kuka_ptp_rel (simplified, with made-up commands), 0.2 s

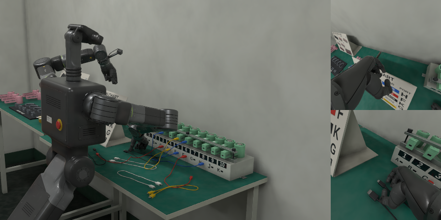R joints 76 1 -108 82 -142 39 -86, 435 199 2, -16 37 -91, 92 39 0, 11, tips 17 29 106, 18 66 107, 6 43 74, -10 41 66, -22 39 60. L joints 131 75 -109 105 -104 85 -97, 473 426 321, 14 -27 -95, -65 -75 11, 11, tips 18 -28 107, 17 -65 108, 7 -44 74, -10 -40 66, -21 -39 60. Torso joints 296. Base. Camera -779 -1593 776, 60 76 -25, 78 -62 1

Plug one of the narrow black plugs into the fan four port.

R: PTP_REL {A1 -3.16, A2 -1.39, A3 2.45, A4 1.03, A5 -6.82, A6 9.77, A7 9.67}
R: GRIP(11.1)
L: GRIP(11.5)
